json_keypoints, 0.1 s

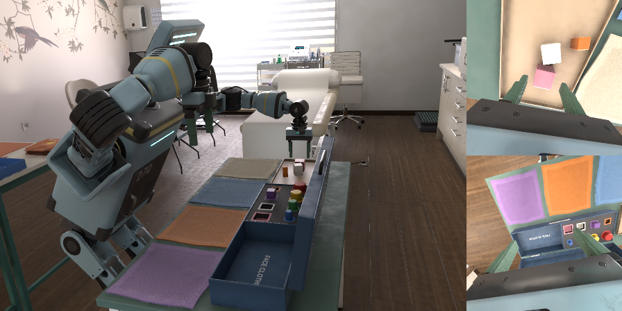R 390 -186 367, 0 0 -100, 0 100 0, 110. L 553 514 76, 0 0 -100, -100 -2 0, 64. Base. Camera 796 -1159 654, -30 90 -32, 95 29 -7
{"right": {"points": [390.1, -185.8, 487.2, 390.2, -250.7, 367.1, 390.1, -120.7, 367.2]}, "left": {"points": [553.0, 514.6, 195.8, 510.7, 513.5, 76.0, 594.5, 515.4, 75.7]}, "base": [0.0, 0.0, 0.000]}

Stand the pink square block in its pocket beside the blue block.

{"right": {"points": [390.2, -185.8, 487.2, 390.2, -250.6, 367.1, 390.1, -120.6, 367.3]}, "left": {"points": [553.1, 515.3, 192.3, 510.8, 514.2, 72.4, 594.6, 516.1, 72.2]}, "base": [-0.1, 0.2, 0.000]}
